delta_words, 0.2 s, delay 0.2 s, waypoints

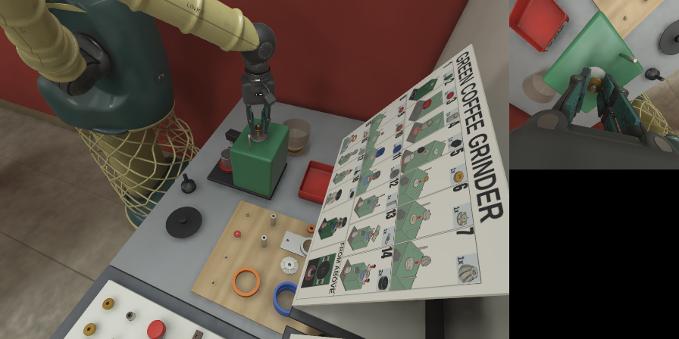R 1 493 616, 0 100 0, -99 0 -11, 23. Camera 1491, -1 75 66, 100 2 0

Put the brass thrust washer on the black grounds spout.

R down 10 tipaway 0 close 10
